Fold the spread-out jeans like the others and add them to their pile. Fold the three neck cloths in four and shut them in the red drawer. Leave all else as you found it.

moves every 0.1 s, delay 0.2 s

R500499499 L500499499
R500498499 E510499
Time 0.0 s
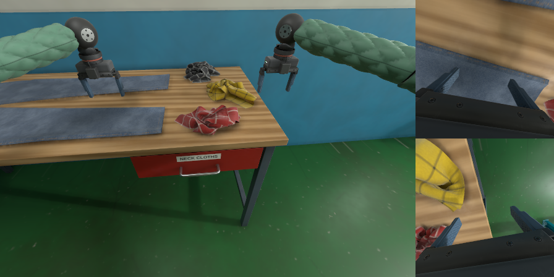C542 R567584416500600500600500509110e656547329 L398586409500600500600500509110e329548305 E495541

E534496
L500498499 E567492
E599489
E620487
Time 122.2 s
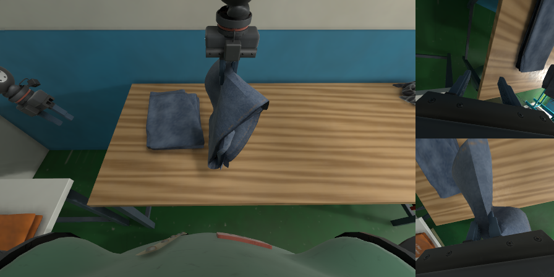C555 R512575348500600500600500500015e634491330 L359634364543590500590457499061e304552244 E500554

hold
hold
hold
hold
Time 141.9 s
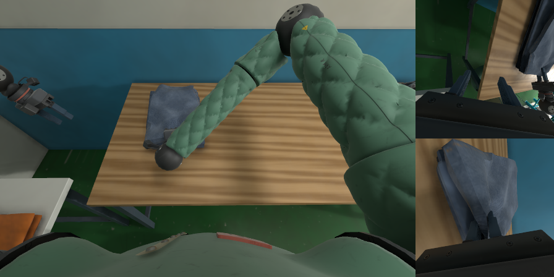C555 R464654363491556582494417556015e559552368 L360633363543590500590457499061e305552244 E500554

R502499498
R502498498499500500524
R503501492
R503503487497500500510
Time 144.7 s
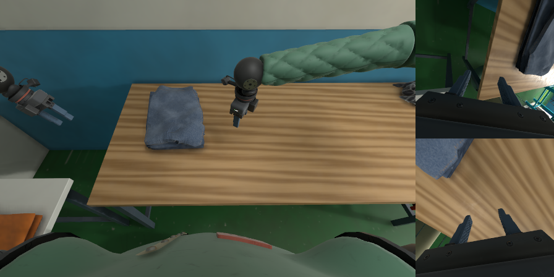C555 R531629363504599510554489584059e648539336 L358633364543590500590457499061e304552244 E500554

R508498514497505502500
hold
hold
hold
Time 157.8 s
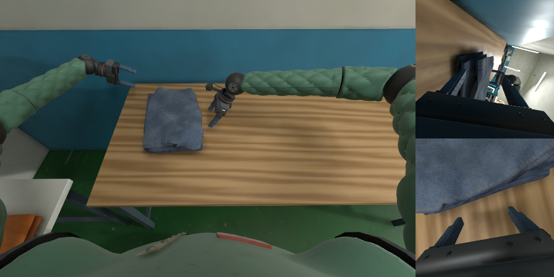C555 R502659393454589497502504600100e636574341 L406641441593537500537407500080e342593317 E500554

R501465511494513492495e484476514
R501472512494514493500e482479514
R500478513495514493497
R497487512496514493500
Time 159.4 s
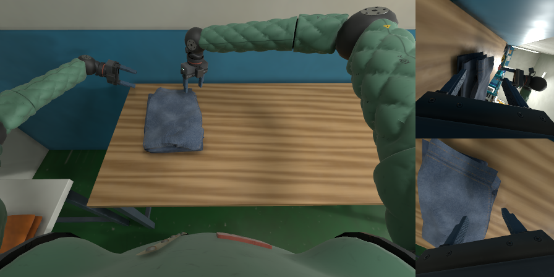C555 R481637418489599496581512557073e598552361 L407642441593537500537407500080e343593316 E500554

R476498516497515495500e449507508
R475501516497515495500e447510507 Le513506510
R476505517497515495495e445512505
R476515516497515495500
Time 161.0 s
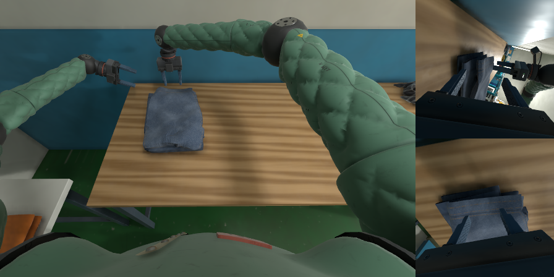C555 R455646435502599486600500509065e552559366 L407642441593537500537407500080e343593316 E500554

R501517499e479518497
R500516499e480520496
R501513499e482518496
R501508500e482514496
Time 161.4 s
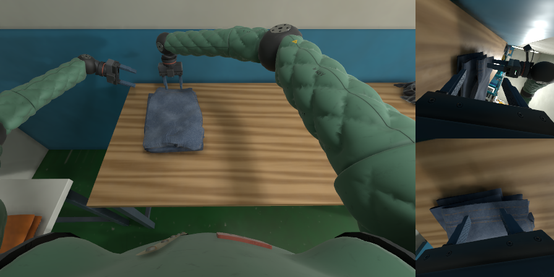C555 R455653436502599486600500509065e550562366 L407642441593537500537407500080e343593316 E500554

R502504499500500501497
hold
hold
R501499499501500500490
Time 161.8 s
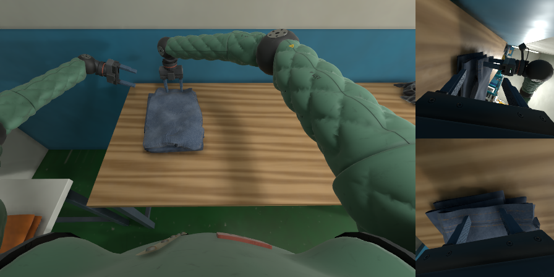C555 R455657436501599486600500509065e550565365 L407641441593537500537407500080e343593316 E500554

hold
R501499499500500500510
hold
hold
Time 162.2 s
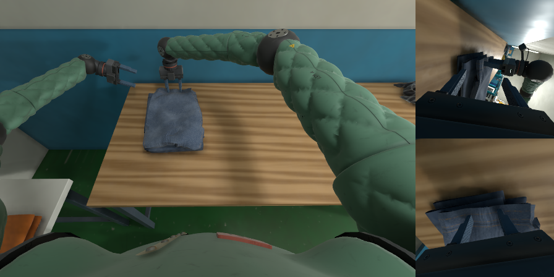C555 R455657436501599486600500509054e550565365 L407642441593537500537407500080e343593316 E500554

hold
hold
R501501499
R501502499
hold
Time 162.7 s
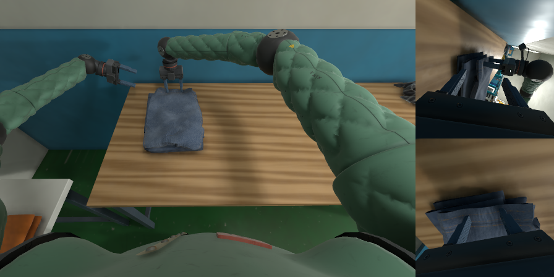C555 R455657436501599486600500509064e550565365 L407641441593537500537407500080e343593316 E500554

R501501499
hold
hold
hold
R501502498500500500492
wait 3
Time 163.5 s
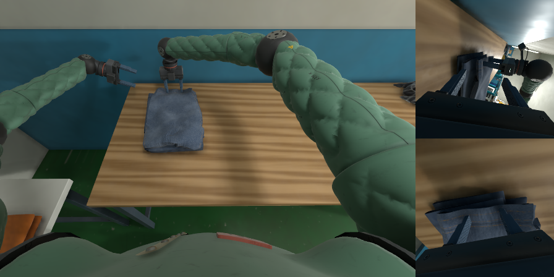C555 R455658436501599485600500509064e549566365 L407642441593537500537407500080e343593316 E500554

R501501499501500500492
hold
R502501498500500500492
hold
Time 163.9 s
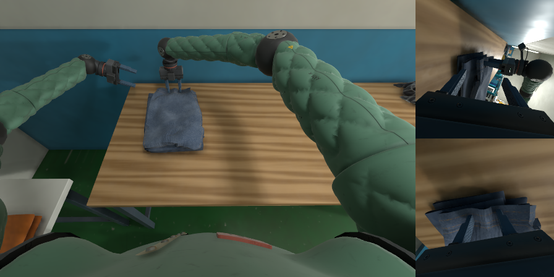C555 R455658436501599486600500509050e549566365 L407642441593537500537407500080e343593316 E500554

hold
R501501498500500500493
hold
R501501498500500500491
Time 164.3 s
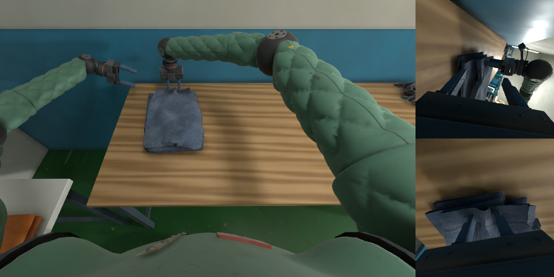C555 R455658436501599486600500509043e549566365 L407642441593537500537407500080e343593316 E500554

hold
R501501499501500500492
hold
hold
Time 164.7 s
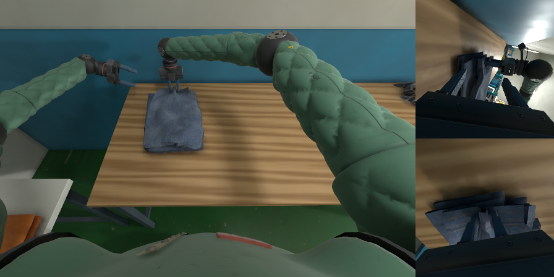C555 R455658436501599486600500509029e549566365 L407641441593537500537407500080e343593316 E500554

R502501498500500500492
hold
R501501499500500500492
R501501499500500500492
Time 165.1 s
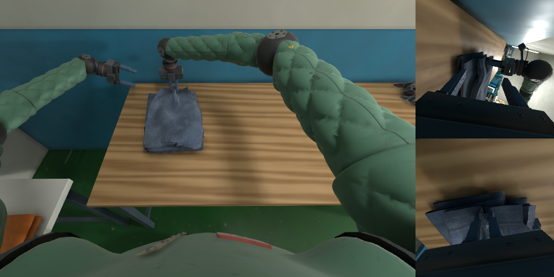C555 R455658436501599486600500509015e550566366 L407641441593537500537407500080e343593316 E500554

R502501498500500500495
R502501498500500500495
hold
hold
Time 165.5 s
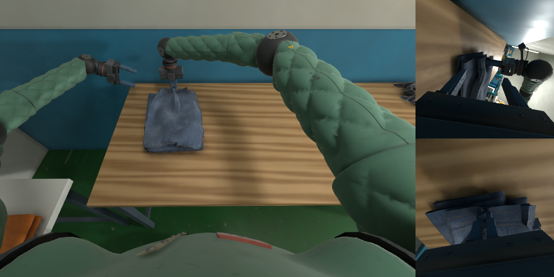C555 R455658436501599486600501509008e549566366 L407641441593537500537407500080e343593316 E500554

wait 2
R502498498501500499500
R502493497502500499500
R502487496502500500500
R502482496503500501500
R501479495503500501500e496493501
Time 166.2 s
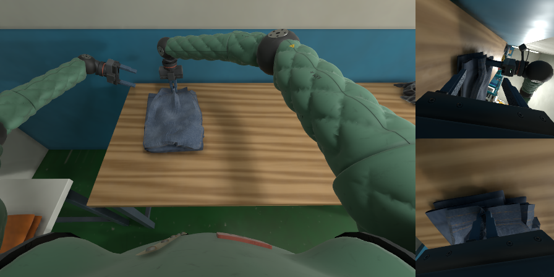C555 R455657436501599487600500509007e550565365 L407642441593537500537407500080e343593316 E500554

R501478495503500500500e495490500
R501479496503500500500
R501482496503500500500
R501484496
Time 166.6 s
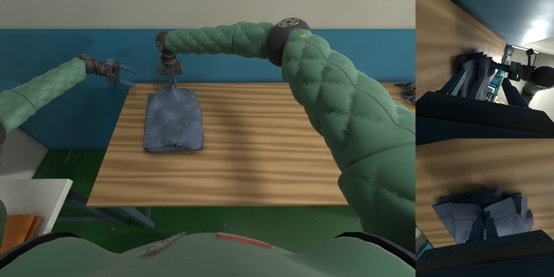C555 R455649434501600491600500509007e555558366 L407641441593537500537407500080e343593316 E500554

R501488497501500500500
R501493498
hold
hold
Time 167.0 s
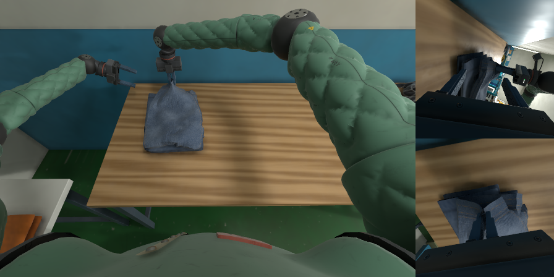C555 R455643433501600494600500509007e558554367 L407642441593537500537407500080e343593316 E500554

hold
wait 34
R501503501
R501509503498500500500
R501515504497500500500
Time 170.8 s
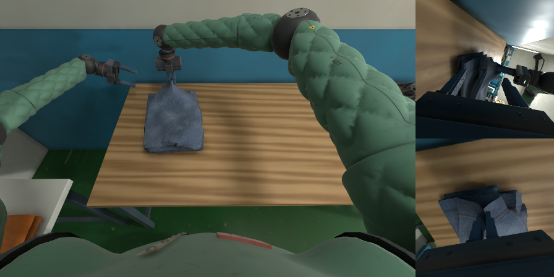C555 R455643433501600494600500509007e558554367 L407642441593537500537407500080e343593316 E500554

R500518504496500500500
R500518503496500500500
R501516502496500500500e472521496
R502513500
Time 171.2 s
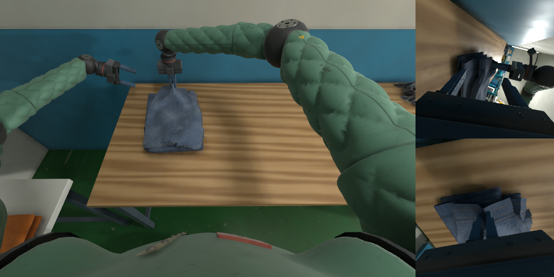C555 R455650435501599489600500509007e554560366 L407642441593537500537407500080e343593316 E500554

R501510499
R502508499
R502505499
hold
